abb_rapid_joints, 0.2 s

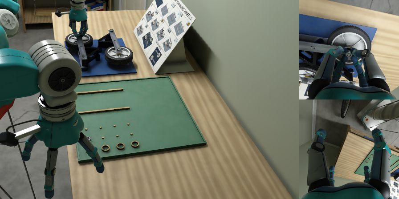R joints 134 57 -115 89 -46 83 130, 460 -211 1175, 0 0 -100, -7 100 0, 126, tips 0 -73 123, 72 0 123, 0 72 123, -72 0 123. L joints 35 130 -90 93 -45 50 125, 130 726 941, -1 0 -100, -99 16 1, 14, tips 0 13 124, 15 0 125, 0 -14 124, -15 0 124. Torso joints 442. Base. Camera 666 -617 1677, -10 79 -61, 98 19 9
T_ROB_R: MoveAbsJ [134.4,57.1,-115.4,89.4,-45.9,83.4,129.8], vmax, fine, tool0;
T_ROB_R: g_MoveTo 126.1;
T_ROB_R: Set_thumb [0.0,-72.6,123.2];
T_ROB_R: Set_index [72.4,0.0,123.3];
T_ROB_R: Set_middle [0.0,72.4,123.3];
T_ROB_R: Set_ring [-72.4,0.0,123.3];
T_ROB_L: MoveAbsJ [35.3,130.2,-90.3,93.4,-44.9,49.5,125.2], vmax, fine, tool0;
T_ROB_L: g_MoveTo 14.1;
T_ROB_L: Set_thumb [0.0,13.0,124.4];
T_ROB_L: Set_index [14.9,0.0,124.6];
T_ROB_L: Set_middle [0.0,-14.4,124.4];
T_ROB_L: Set_ring [-14.9,0.0,124.4];
Set_torso [442.2];
Set_base [0.0,0.0,0.0];

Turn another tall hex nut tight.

T_ROB_L: MoveAbsJ [38.7,130.2,-92.6,93.4,-46.1,49.9,103.7], vmax, fine, tool0;
T_ROB_L: g_MoveTo 0.0;
T_ROB_L: Set_thumb [0.0,5.0,119.4];
T_ROB_L: Set_index [2.9,0.0,117.6];
T_ROB_L: Set_middle [0.0,-4.4,118.4];
T_ROB_L: Set_ring [-3.9,0.0,118.4];
Set_base [0.0,0.1,0.0];
